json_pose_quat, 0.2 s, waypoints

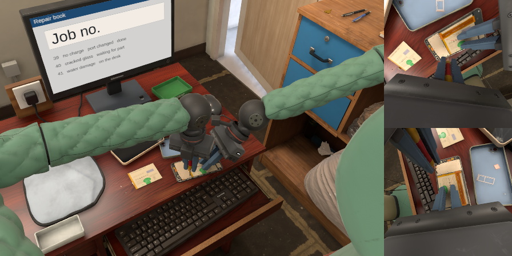R 605 -190 21, 12 66 -74, 98 -18 0, 13. L 597 -132 57, -1 0 -100, -78 -63 0, 13. Base. Camera 95 211 824, 58 -40 -71, -53 -85 4
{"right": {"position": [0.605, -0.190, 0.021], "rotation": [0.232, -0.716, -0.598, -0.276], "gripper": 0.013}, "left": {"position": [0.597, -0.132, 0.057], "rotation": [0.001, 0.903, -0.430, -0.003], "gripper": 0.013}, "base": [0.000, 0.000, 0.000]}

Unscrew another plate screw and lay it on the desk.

{"right": {"position": [0.604, -0.191, 0.016], "rotation": [0.227, -0.718, -0.601, -0.269]}, "left": {"position": [0.596, -0.132, 0.059], "rotation": [0.004, 0.903, -0.430, -0.001], "gripper": 0.000}}
